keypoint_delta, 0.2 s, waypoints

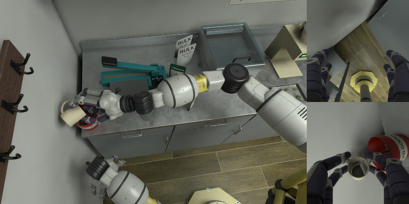R -337 921 444, -94 32 7, 30 93 -24, 48, tips 29 -37 235, 29 37 235, -29 50 237, -29 -47 236. L -226 1315 157, 0 100 0, 48 0 88, 202, tips 29 117 235, 29 -117 234, -29 -117 234, -29 117 234. Camera 2019, 3 89 46, 100 -4 0

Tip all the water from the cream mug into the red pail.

R501502501500496509500501494t500499500i500501500m500475495r500519496 L500500500
